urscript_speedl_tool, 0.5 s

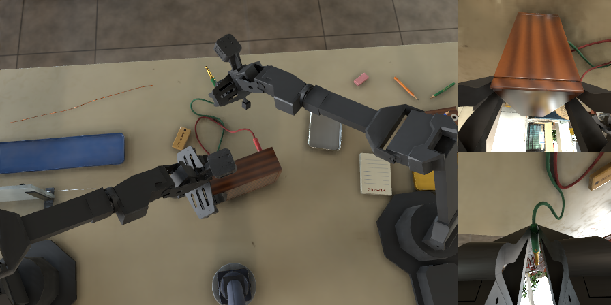R -26 894 454, -50 81 31, -74 -22 -64, 10. L -24 876 205, 50 84 19, -35 0 94, 58. Camera 972, 0 95 30, 100 0 0

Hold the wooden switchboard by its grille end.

speedl(in_tool([0.019, 0.034, -0.047, -0.43, 0.09, -1.42]), a=5) # right
rq_move(255) # right
speedl(in_tool([0.000, 0.000, 0.000, 0.00, 0.00, 0.00]), a=5) # left
rq_move(70) # left
